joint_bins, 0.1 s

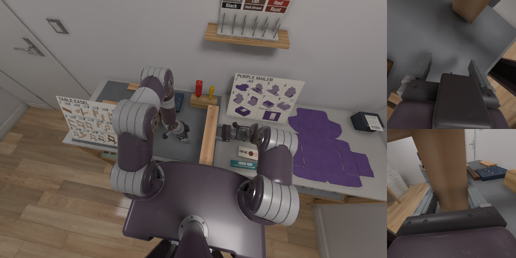R joints 8 87 44 31 -98 -92 -162, 430 -20 121, 0 100 -1, 100 0 0, 70. L joints -1 46 40 99 -46 -24 -22, 389 115 97, 19 -30 -93, -92 -39 -6, 91. Torso joints 870. Base. Head 10 62. Camera 6 10 927, 46 8 -88, 17 -99 0

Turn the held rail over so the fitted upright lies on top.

128 128 128 128 128 128 128 162 121 122 131 124 155 131 127 246 128 128 128 128 128 128
